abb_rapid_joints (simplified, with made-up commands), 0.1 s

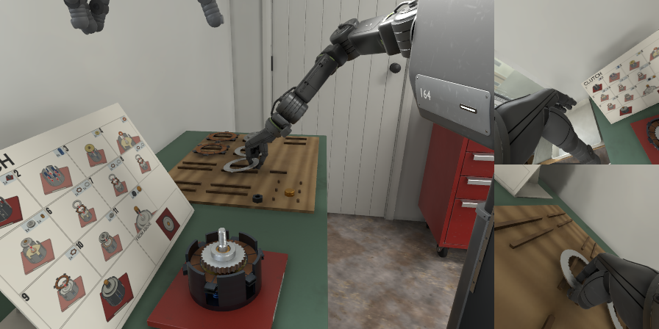R joints 63 85 -102 120 18 -44 87, 416 -386 25, 3 0 -100, 97 -24 3, 0, tips 14 32 103, 14 44 104, 5 37 54, -9 35 48, -18 35 44. L joints 144 48 -124 102 98 -67 49, 539 222 420, 0 0 -100, -100 0 0, 81, tips 13 10 103, 18 -89 104, 3 -90 105, -11 -90 102, -24 -88 86. Torso joints 793. Base. Camera 477 526 410, -4 -92 -38, -100 5 -3
T_ROB_R: MoveAbsJ [63.1,85.5,-102.4,119.9,18.0,-44.4,87.2], v10, fine, tool0;
T_ROB_R: g_MoveTo 0.0;
T_ROB_R: Set_thumb [13.6,32.3,103.1];
T_ROB_R: Set_index [14.1,44.0,103.8];
T_ROB_R: Set_middle [5.4,37.1,54.5];
T_ROB_R: Set_ring [-8.9,35.3,48.4];
T_ROB_R: Set_little [-18.2,34.6,43.9];
T_ROB_L: MoveAbsJ [144.0,47.7,-123.9,101.8,97.5,-67.3,49.2], v10, fine, tool0;
T_ROB_L: g_MoveTo 80.6;
T_ROB_L: Set_thumb [12.6,10.4,103.3];
T_ROB_L: Set_index [17.7,-89.0,104.3];
T_ROB_L: Set_middle [3.4,-89.5,105.2];
T_ROB_L: Set_ring [-10.5,-90.1,102.1];
T_ROB_L: Set_little [-23.7,-87.9,85.7];
Set_torso [793.0];
Set_base [0.0,0.0,0.0];

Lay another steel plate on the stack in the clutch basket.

T_ROB_R: MoveAbsJ [66.7,87.7,-99.2,121.9,26.8,-46.4,79.4], v150, fine, tool0;
T_ROB_R: Set_thumb [13.8,34.7,102.5];
T_ROB_R: Set_index [14.9,41.7,103.0];
T_ROB_R: Set_middle [5.3,37.0,55.0];
T_ROB_R: Set_ring [-9.0,35.4,48.3];
T_ROB_R: Set_little [-17.9,34.6,43.7];
T_ROB_L: MoveAbsJ [144.1,47.7,-123.9,101.8,97.5,-67.3,49.2], v10, fine, tool0;
Set_base [0.1,-0.1,0.0];
